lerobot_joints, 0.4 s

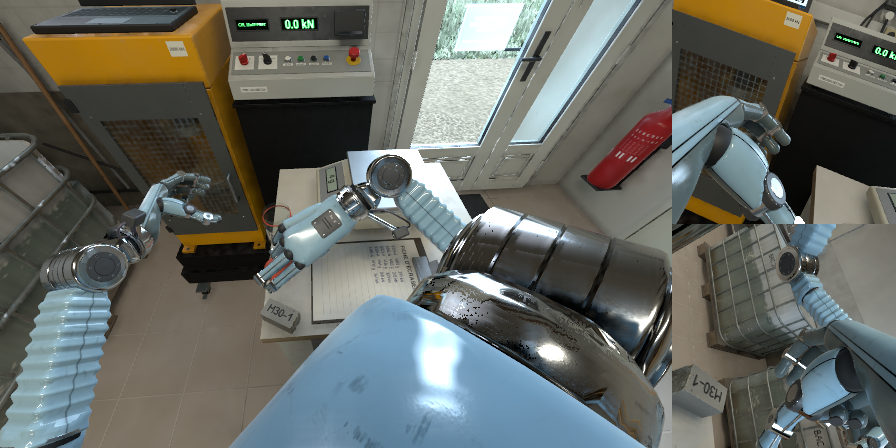R joints -15 36 22 135 93 -82 -78, 304 -191 164, 46 5 -89, 6 99 9, 72, tips 16 45 128, 26 133 127, 7 133 127, -9 63 72, -20 61 62. L joints 38 12 -31 89 50 -42 44, 549 -177 195, -28 -80 -54, -93 35 -4, 104, tips 16 -28 126, 25 -149 127, 6 -149 127, -11 -150 122, -28 -152 106. Torso joints 498. Camera 74 -59 583, 42 -49 -76, -76 -65 0
{"right_j1.pos": -15.1, "right_j2.pos": 36.1, "right_j3.pos": 21.8, "right_j4.pos": 135.2, "right_j5.pos": 92.8, "right_j6.pos": -81.8, "right_j7.pos": -77.9, "right_grip.pos": 67, "right_thumb_x.pos": 16.2, "right_thumb_y.pos": 44.6, "right_thumb_z.pos": 127.7, "right_index_x.pos": 25.6, "right_index_y.pos": 132.7, "right_index_z.pos": 127.4, "right_middle_x.pos": 6.7, "right_middle_y.pos": 133.3, "right_middle_z.pos": 127.2, "right_ring_x.pos": -9.1, "right_ring_y.pos": 62.7, "right_ring_z.pos": 71.6, "right_little_x.pos": -20.2, "right_little_y.pos": 61.1, "right_little_z.pos": 62.1, "left_j1.pos": 37.9, "left_j2.pos": 11.9, "left_j3.pos": -30.8, "left_j4.pos": 88.9, "left_j5.pos": 49.9, "left_j6.pos": -41.9, "left_j7.pos": 44.2, "left_grip.pos": 96, "left_thumb_x.pos": 16.2, "left_thumb_y.pos": -28.5, "left_thumb_z.pos": 126.3, "left_index_x.pos": 24.8, "left_index_y.pos": -149.1, "left_index_z.pos": 127.0, "left_middle_x.pos": 6.4, "left_middle_y.pos": -149.0, "left_middle_z.pos": 127.3, "left_ring_x.pos": -11.3, "left_ring_y.pos": -150.1, "left_ring_z.pos": 122.4, "left_little_x.pos": -27.9, "left_little_y.pos": -152.2, "left_little_z.pos": 106.1, "t1.pos": 498.0}

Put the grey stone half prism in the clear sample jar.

{"right_j1.pos": -19.2, "right_j2.pos": 33.8, "right_j3.pos": 10.9, "right_j4.pos": 133.4, "right_j5.pos": 89.7, "right_j6.pos": -84.5, "right_j7.pos": -99.1, "right_grip.pos": 67, "right_thumb_x.pos": 16.1, "right_thumb_y.pos": 44.7, "right_thumb_z.pos": 127.7, "right_index_x.pos": 25.7, "right_index_y.pos": 132.9, "right_index_z.pos": 127.4, "right_middle_x.pos": 6.4, "right_middle_y.pos": 133.8, "right_middle_z.pos": 127.2, "right_ring_x.pos": -9.2, "right_ring_y.pos": 62.8, "right_ring_z.pos": 71.2, "right_little_x.pos": -19.6, "right_little_y.pos": 61.1, "right_little_z.pos": 62.5, "left_j1.pos": 32.8, "left_j2.pos": 11.8, "left_j3.pos": -38.2, "left_j4.pos": 75.8, "left_j5.pos": 85.4, "left_j6.pos": -24.6, "left_j7.pos": 11.0, "left_grip.pos": 96, "left_thumb_x.pos": 16.3, "left_thumb_y.pos": -28.5, "left_thumb_z.pos": 125.9, "left_index_x.pos": 24.7, "left_index_y.pos": -149.1, "left_index_z.pos": 126.9, "left_middle_x.pos": 6.4, "left_middle_y.pos": -149.0, "left_middle_z.pos": 127.2, "left_ring_x.pos": -11.3, "left_ring_y.pos": -149.9, "left_ring_z.pos": 122.5, "left_little_x.pos": -27.1, "left_little_y.pos": -151.9, "left_little_z.pos": 105.9, "t1.pos": 497.4}
